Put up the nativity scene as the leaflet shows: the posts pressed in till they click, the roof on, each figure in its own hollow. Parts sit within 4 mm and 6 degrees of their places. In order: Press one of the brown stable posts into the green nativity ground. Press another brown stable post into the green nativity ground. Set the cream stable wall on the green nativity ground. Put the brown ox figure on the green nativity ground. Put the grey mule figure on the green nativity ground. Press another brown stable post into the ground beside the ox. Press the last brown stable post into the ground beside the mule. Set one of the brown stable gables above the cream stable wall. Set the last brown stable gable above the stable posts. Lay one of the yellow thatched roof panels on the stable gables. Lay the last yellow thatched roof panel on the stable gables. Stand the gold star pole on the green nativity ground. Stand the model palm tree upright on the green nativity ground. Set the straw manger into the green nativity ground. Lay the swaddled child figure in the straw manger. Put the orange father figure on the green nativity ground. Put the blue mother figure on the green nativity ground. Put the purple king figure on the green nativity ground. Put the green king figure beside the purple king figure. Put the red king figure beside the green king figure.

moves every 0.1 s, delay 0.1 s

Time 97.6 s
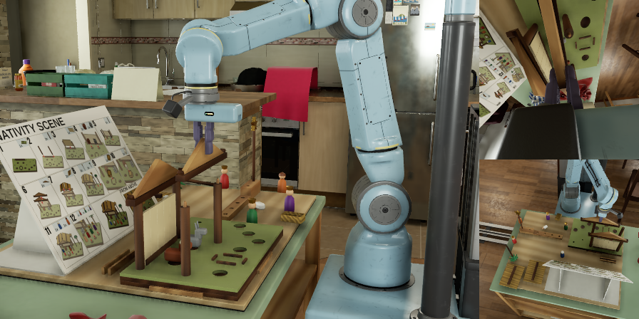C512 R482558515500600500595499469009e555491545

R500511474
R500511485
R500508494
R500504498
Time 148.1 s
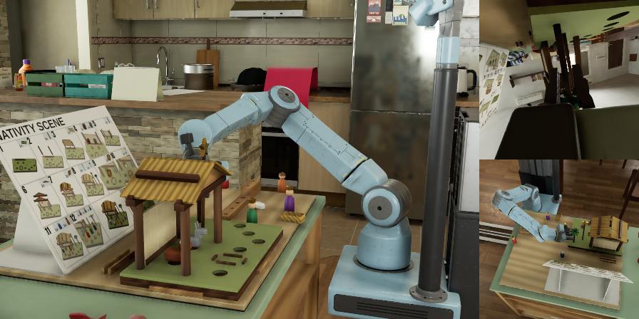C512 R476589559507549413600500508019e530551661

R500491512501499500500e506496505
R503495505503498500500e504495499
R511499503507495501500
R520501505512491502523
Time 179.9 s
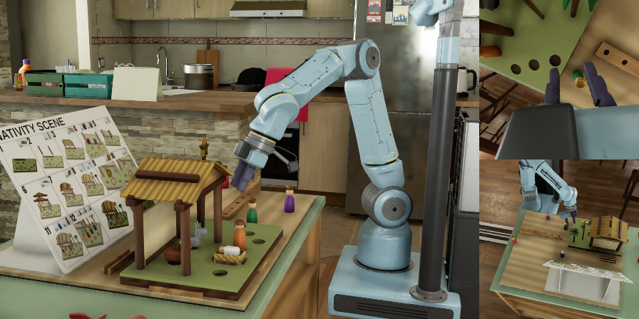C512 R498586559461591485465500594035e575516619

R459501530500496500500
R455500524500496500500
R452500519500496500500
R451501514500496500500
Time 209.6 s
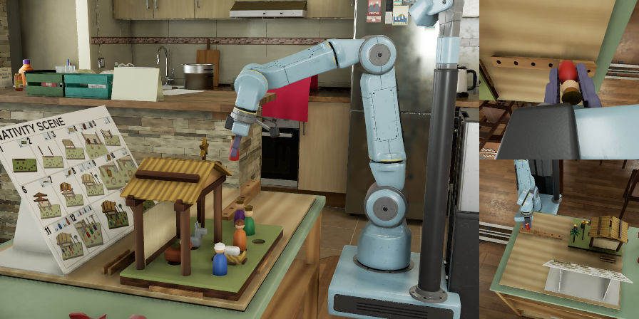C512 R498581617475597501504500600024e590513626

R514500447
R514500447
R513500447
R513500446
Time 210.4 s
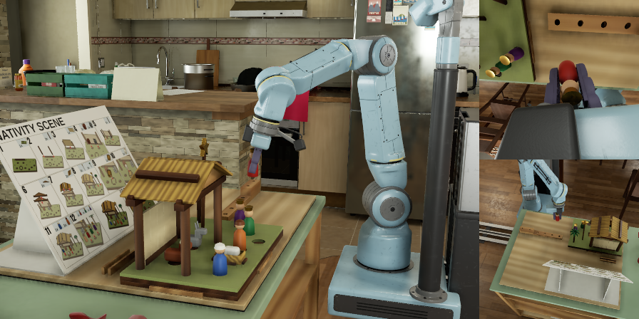C512 R510581570475597502504499600024e584514620

R509500447
R508501447e470509484
R507503446
R504509448
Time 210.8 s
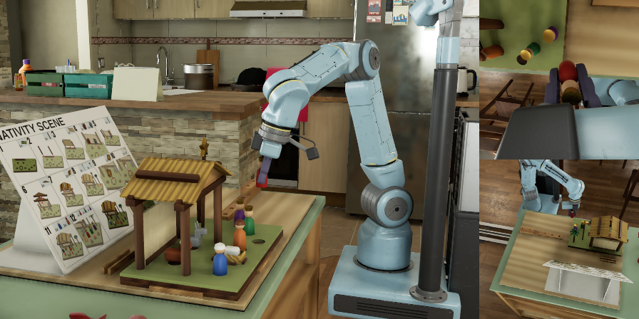C512 R513581550475597502504499600024e575516615

R502518450
R497528456
R494534461
R492534473
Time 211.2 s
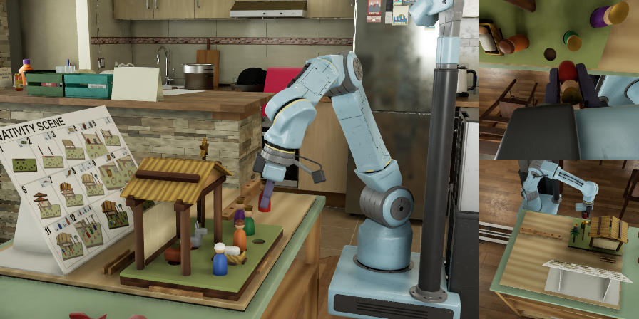C512 R513590529475597502504499600024e562524602

R492527486
R494516495
R497508498
R500503500
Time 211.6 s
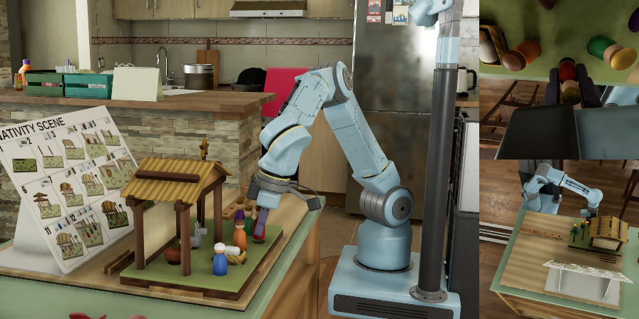C512 R510600522475597501504500600024e554530594

hold
hold
hold
R499501501500500499500
R499503501500500498500
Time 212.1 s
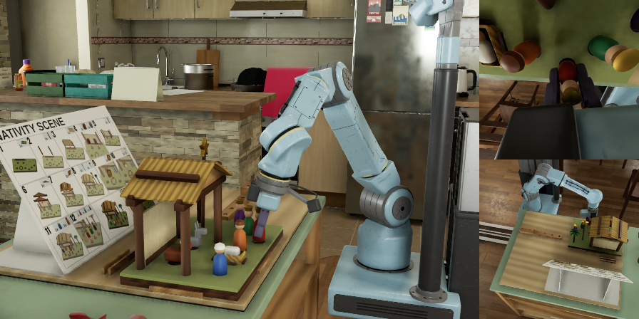C512 R510601523475597501504500600024e554530594

R500504500
R500504500
R500504500
R500505500
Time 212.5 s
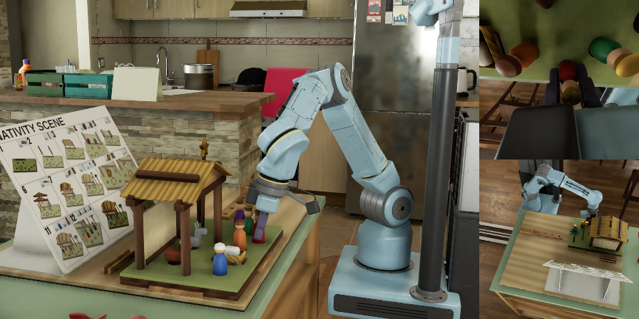C512 R510602523476597501504500600024e553531594

hold
R500502500500500500511
hold
hold
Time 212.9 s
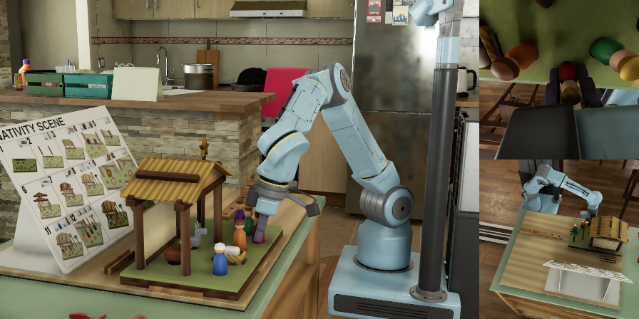C512 R510604523476597501504500600034e553531594

hold
hold
R500499499
R500497497
R500494497
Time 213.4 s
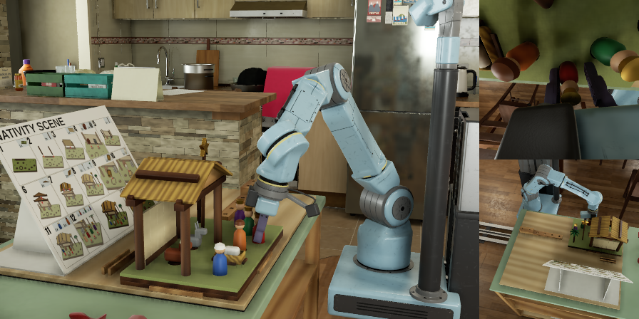C512 R510603522476597501504500600035e553531594

R500489499
R500475500
R500461500
R500451500e507494504
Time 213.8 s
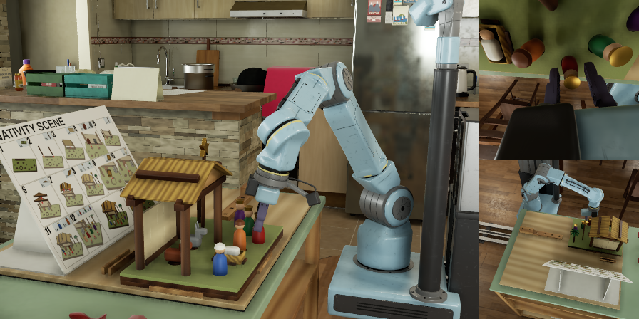C512 R510592522476597501504500600035e556529594

R500449500
R499455500
R500464499500500500537
R499479499
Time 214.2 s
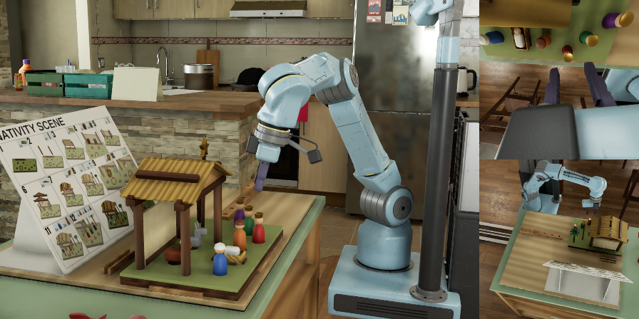C512 R510574522476597501504500600035e558528595

R499492500
R500499500
hold
hold
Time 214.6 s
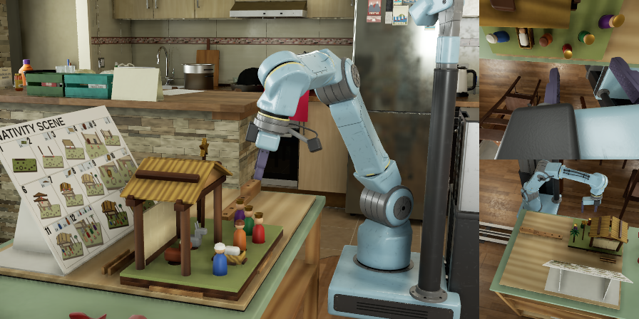C512 R510571522476597501504500600072e559528594

hold
hold
hold
hold
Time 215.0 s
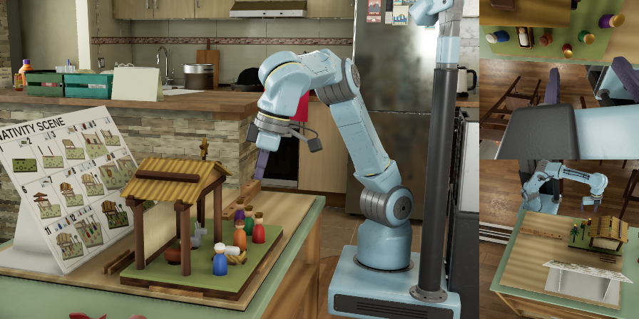C512 R510571522476597501504500600072e559528594

hold
hold
hold
hold
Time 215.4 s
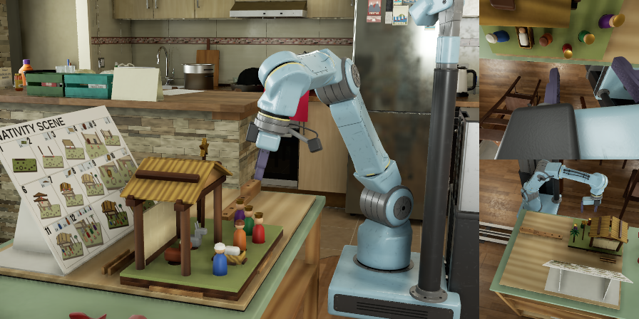C512 R510571522476597501504500600072e559528594

done
